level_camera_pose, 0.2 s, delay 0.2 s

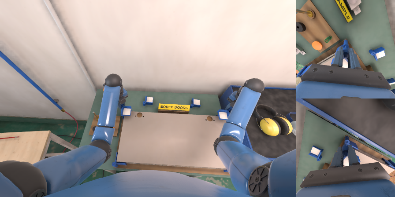R 486 729 392, 0 100 0, 59 0 -81, 20. L -165 738 429, 0 100 0, 74 0 67, 20. Base. Head 0 57. Camera 1703, 0 84 54, 100 0 0
R621682348500600500559500419020 L459685357500600500574500567020 B500500500 E500500

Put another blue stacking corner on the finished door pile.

R623686347500600500567500425015 L459686357500600500575500567015
